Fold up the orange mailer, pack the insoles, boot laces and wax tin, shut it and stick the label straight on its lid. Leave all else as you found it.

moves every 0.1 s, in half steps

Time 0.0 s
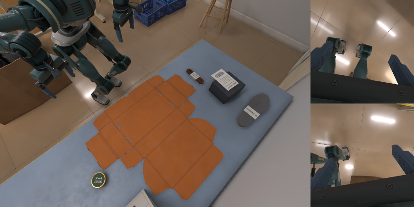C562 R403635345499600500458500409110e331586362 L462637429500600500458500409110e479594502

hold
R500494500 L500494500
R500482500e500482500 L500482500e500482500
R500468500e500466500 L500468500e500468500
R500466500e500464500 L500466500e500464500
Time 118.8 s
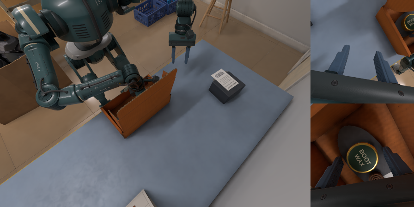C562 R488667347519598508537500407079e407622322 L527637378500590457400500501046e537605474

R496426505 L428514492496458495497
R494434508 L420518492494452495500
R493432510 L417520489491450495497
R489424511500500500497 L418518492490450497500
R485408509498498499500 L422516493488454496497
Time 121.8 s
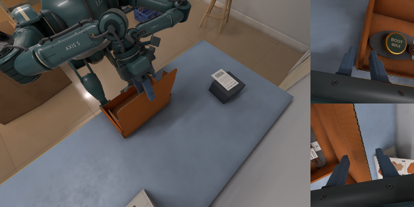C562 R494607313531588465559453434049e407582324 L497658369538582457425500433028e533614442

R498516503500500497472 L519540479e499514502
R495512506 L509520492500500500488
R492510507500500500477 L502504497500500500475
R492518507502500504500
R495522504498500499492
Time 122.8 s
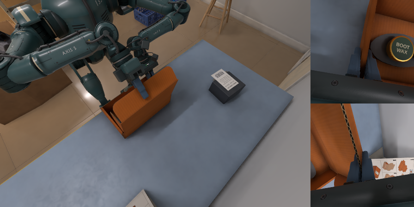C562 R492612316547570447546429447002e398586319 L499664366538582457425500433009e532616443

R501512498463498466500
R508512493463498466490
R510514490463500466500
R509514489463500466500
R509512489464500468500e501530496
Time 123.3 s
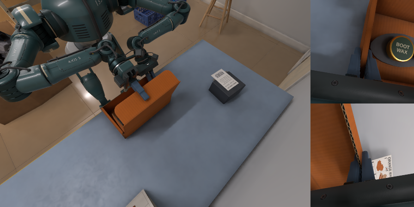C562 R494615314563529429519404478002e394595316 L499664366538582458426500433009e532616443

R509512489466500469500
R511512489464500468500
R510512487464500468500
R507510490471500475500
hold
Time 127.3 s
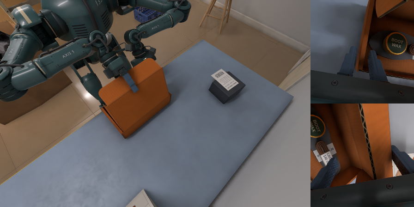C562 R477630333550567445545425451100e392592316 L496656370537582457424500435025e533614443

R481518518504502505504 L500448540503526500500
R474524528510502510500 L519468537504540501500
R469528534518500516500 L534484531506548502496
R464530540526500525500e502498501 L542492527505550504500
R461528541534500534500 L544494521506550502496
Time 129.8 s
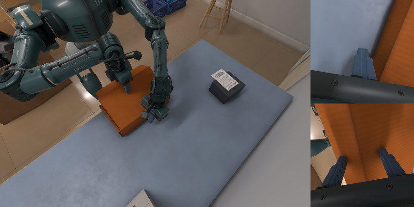C562 R465637346496600505566506425065e399596317 L493663314480596479428500570000e501609401

L471506495
L488502499
hold
hold
R499510504489504489503 L488500506500506500500
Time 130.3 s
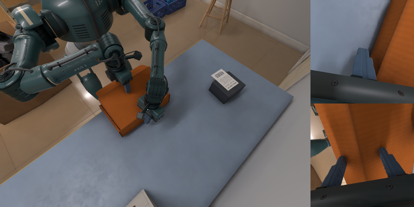C562 R466637346497600504566505425065e399596317 L491664314480596479428500570000e501610401

R498520506476508479495 L476500512500508500500
R502518501470506474500 L480498510500506500500
R508514493468502473488
R510512490469500471500
R507514490469500471495
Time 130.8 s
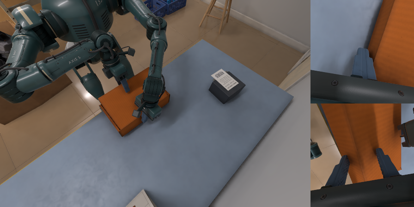C562 R466642345521595475560468427049e394595316 L488664316479596480431500573000e502610402

R506518492468500473500
R505524494468500476500
R500530500473500479500
R498534503479500481500e507512500
R498524503489500489500
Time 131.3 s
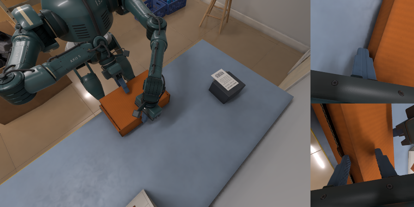C562 R466648345538581454551441438049e395597316 L488664316479596480431500573000e502610402

R501508498495500496500
R502502497
hold
R502502497502500501505 L502498501
R499506502513500513500 L517484498499500502500
R494512505527502524500 L537464498498500503500
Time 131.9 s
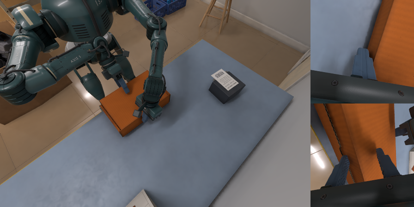C562 R466649346535583457553445436054e395598316 L489662316479596480431500573000e502610402

R494512508535502530500 L553440513496500505500
R494512508537500531500 L560428534495500504500
R495514506537500531500 L565438550492500497500
R495516506534500528500e501510498 L568458560490500490510e577476574
R496522505526500522500e509514502 L571476562489500484508
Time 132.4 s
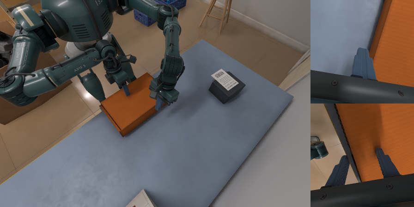C562 R464652348511599487562483423054e395600316 L505647325480594473432506573000e517603414

R498524503518500516500 L573488566489500481509
R499516502511500509500 L572494568487500480500
R500504500503500502494 L575498570487500477504
R500476500 L578494573485500476500
R501452498500500500488 L583492576485500476503
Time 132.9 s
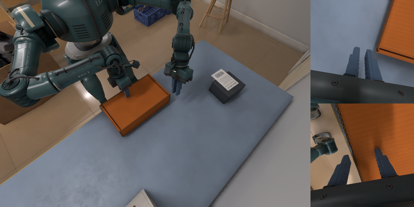C562 R464653348504600496563495423048e396602316 L525645343499592462435528570012e532602439

R502440497 L586492581487500475500e528496608
R502446497 L589494584486500472504e521498607
R501466498 L591494585485500473500e513504608
L592492583485500473504
L591496585486498472500
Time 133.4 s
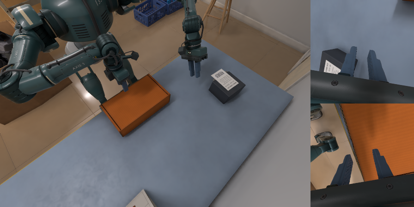C562 R464643348504600496563495423040e396597316 L547643363519585450443551565023e537603469

L592492583485498471503
L593492586484498472500
L589494584485500473500
L576494571488500476500
L559494555492498481500
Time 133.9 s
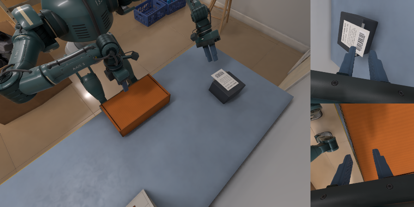C562 R465643348504600496563495423040e396596316 L572641385539569439458572555026e532606494

L534498531496498489500
hold
L502500501
hold
L500502497496500499500
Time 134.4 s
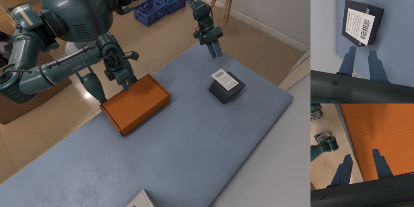C562 R464643348504600496563495423040e396596316 L578641391544564438463576553026e531606497

L500518487483500489500
L497534478473500479500
L494538475470500477500
L493532477470502480500
L495528476470502480500e495550496
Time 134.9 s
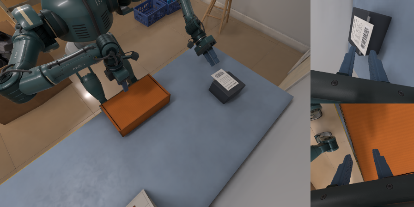C562 R464643348504600496563495423040e396596316 L577649385553539425478592532026e530612499

L498530473471502478500e493566492
L502530471473500479500
L509522469478500486500
L520512467487500490500
L526506467492500494500
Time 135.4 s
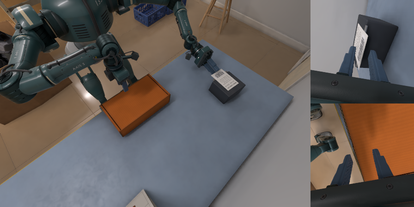C562 R464643348504600496563495423040e396596316 L580655377556517419490599514026e529628494

L523506467494500495487
L513506480
hold
hold
L500500500500500500487
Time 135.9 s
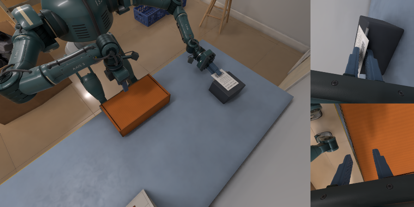C562 R464643348504600496563495423040e396596316 L582655374556514419492599512009e529632489

L500500500
hold
hold
hold
hold
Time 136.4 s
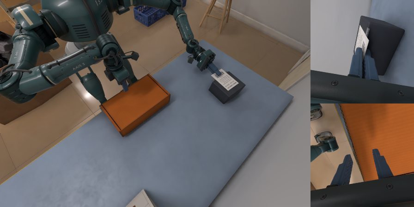C562 R464643348504600496563495423040e396596316 L582655374556513418492599511003e528633489

hold
hold
L500500500
L498486503
L495468509
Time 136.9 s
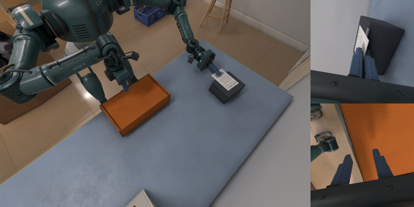C562 R465643348503600496563495423040e396597316 L582655374556515419491599512003e529632489

L489450517
L483436525
L481432525
L483436522
L491440511
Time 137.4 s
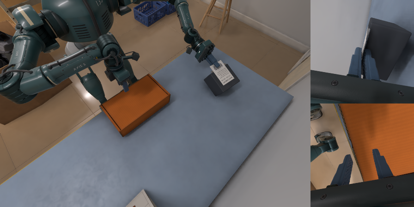C562 R465643348503600496563495423040e396596316 L578646380555520419488598516006e529621496

hold
hold
hold
hold
hold
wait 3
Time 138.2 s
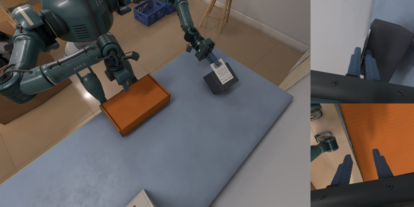C562 R465643348503600496563495423040e396596316 L578645380556520419489598516008e529620497

hold
hold
hold
hold
hold
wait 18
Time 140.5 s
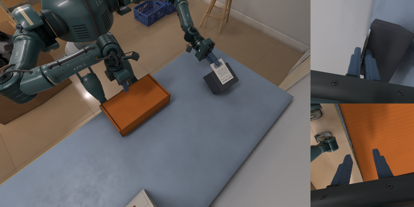C562 R465643348503600496563495423040e396596316 L578645380556519419489598516008e529621497

hold
hold
hold
hold
hold
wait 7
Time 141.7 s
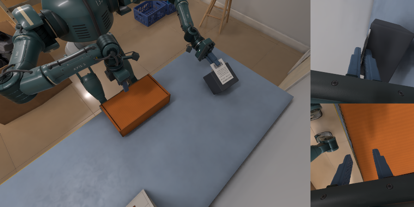C562 R465643348503600496563495423040e396596316 L578645380556519419489598516008e529621497

hold
hold
hold
hold
hold
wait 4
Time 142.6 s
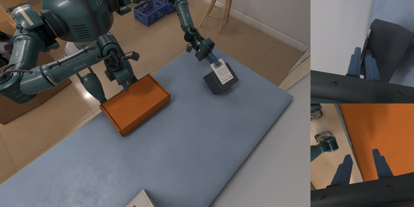C562 R465643348503600496563495423040e396596316 L578645380556519419489598516008e529621497

hold
hold
hold
hold
hold
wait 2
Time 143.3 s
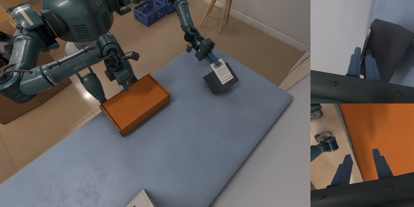C562 R465643348503600496563495423040e396596316 L578645380556519419489598516008e529621497

hold
hold
hold
hold
hold
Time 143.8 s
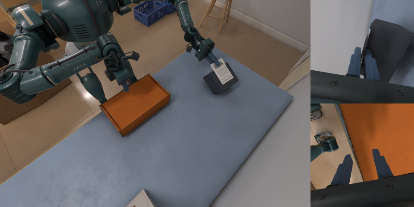C562 R465643348503600496563495423040e396596316 L578645380556519419489598516008e529621497

hold
hold
hold
hold
hold
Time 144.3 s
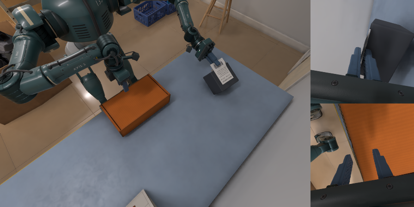C562 R465643348503600496563495423040e396596316 L578645380556519419489598516008e529621497

hold
hold
hold
hold
hold
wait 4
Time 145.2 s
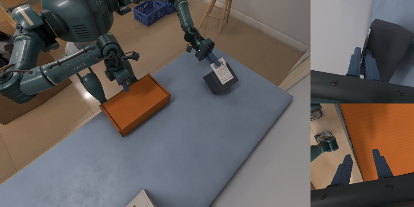C562 R465643348503600496563495423040e396596316 L578645380556519419489598516007e529621497

L495488504
L489500511
L486508515
L489510511
L490512510
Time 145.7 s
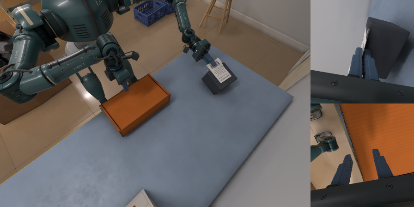C562 R465643348504600496563495423040e396596316 L575649384556518419489598515003e527622500

L490514510
L491514508
L491518508
L494520505
L498520499
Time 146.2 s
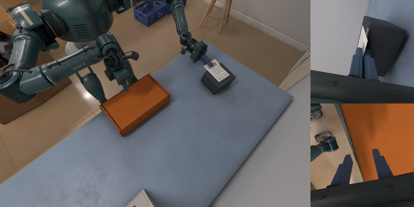C562 R465643348504600496563495423040e396596316 L573653387556514418492599511003e526625502

L508516486
L517516475
L523512467
L522506469
L523506470
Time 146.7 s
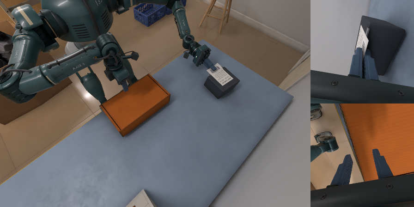C562 R464643348504600496563495423040e396597316 L577654381556514418492599511003e527629497

L524506468
L526508467
L522508469e510508465
L516508479e507504475
Le503504490
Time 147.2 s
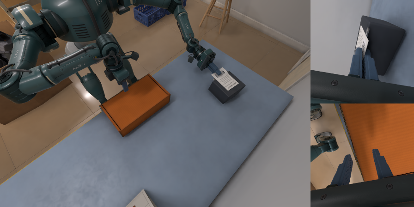C562 R465643348504600496563495423040e396596316 L582654374556514418492599511003e529631489

hold
hold
L501508498501498498511
L499508502501498498519
L495506506
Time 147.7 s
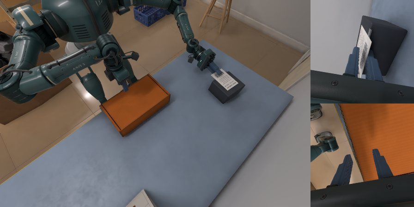C562 R465643348504600496563495423040e396597316 L582654374556513418493599511013e529631489

L490508513
L493510512
hold
hold
hold
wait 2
